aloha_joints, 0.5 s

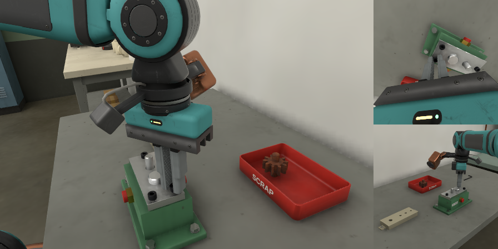R joints 45 -8 109 0 80 -73, 414 -359 92, -1 1 -100, -46 89 1, 11. Camera 279 -635 323, 47 78 -42, 84 -54 -7
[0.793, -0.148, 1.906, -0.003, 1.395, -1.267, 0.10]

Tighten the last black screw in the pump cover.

[0.796, -0.150, 1.909, 0.005, 1.383, -0.010, 0.00]
